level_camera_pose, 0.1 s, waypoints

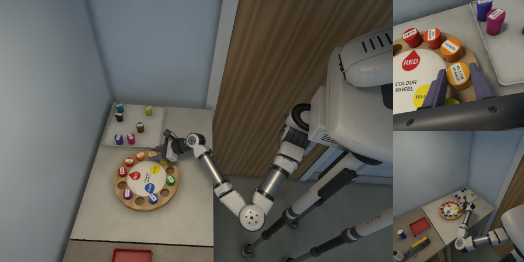R -117 970 590, -82 57 3, 4 1 100, 35. Base. Camera 1029, 6 80 60, 100 -8 0
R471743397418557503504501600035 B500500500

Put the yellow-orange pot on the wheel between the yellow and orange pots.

R471743397418557503504501600040
